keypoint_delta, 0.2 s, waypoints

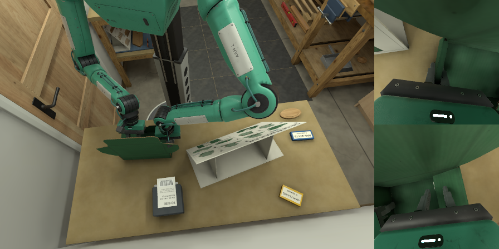R -296 803 324, -8 87 -48, -100 -8 2, 32. L -133 856 342, 0 99 -16, -100 0 -4, 9. Base. Camera 876, -5 89 46, 100 6 0

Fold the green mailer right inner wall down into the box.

R501517499495497496504497496 L501507501509499500491499499 B500500500
